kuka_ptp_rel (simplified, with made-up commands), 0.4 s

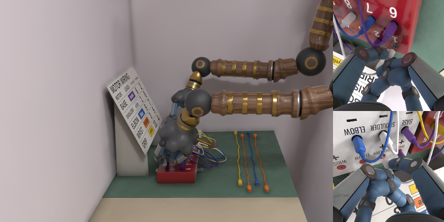R joints -8 11 16 84 25 -74 -56, 728 -180 81, 39 39 -83, 59 59 56, 0, tips 0 17 150, 13 0 179, 0 -24 112, -14 1 179. L joints 3 8 -6 84 29 -64 -49, 729 102 78, 45 -45 -78, -55 55 -63, 0, tips 0 -18 150, 12 0 178, 0 25 111, -15 0 179. Torso joints 604. Base. Camera 522 1474 600, 14 -96 -25, -99 -12 -6

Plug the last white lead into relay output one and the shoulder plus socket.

R: PTP_REL {A1 -0.99, A2 4.13, A3 -2.24, A4 -2.30, A5 -10.34, A6 -6.94, A7 5.73}
L: PTP_REL {A1 -2.47, A2 5.48, A3 -2.41, A4 -2.26, A5 -11.41, A6 -10.86, A7 9.62}
L: GRIP(0.5)
